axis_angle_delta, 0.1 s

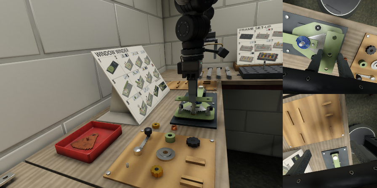R 485 -323 1032, 0 0 -100, -98 -20 0, 100. L 406 60 949, 0 0 -100, -21 98 0, 37. Base. Camera 236 549 1126, 59 -75 -29, -80 -59 -11

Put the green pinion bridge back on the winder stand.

right position: 0.0 0.0 0.0
left position: 0.0 0.0 -0.3; gripper: 0.0
base: 0.0 0.0 0.0
